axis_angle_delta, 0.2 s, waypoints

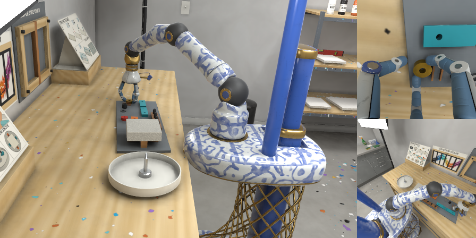R 467 -437 887, 1 1 -100, 41 91 2, 40, tips 0 -28 146, 25 14 146, -24 14 146. Base. Camera 357 1231 1475, -8 -92 -38, -100 5 8

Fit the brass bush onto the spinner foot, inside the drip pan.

position: 0.0 0.0 0.0; gripper: 0.4; thumb: 0.0 1.5 -0.5; index: -1.9 -1.0 -0.8; middle: 1.8 -1.0 -0.8
base: 0.0 0.0 0.0
